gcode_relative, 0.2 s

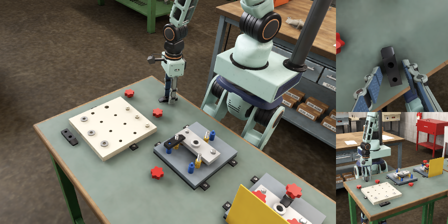R 267 -181 883, 0 0 -100, -41 -91 0, 44. Base. Camera 907 434 1543, -55 -53 -65, -73 68 7

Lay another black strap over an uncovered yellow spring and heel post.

G91 G1 X0.0 Y0.0 Z0.0 A0.0 B0.0 C0.0 S5.3
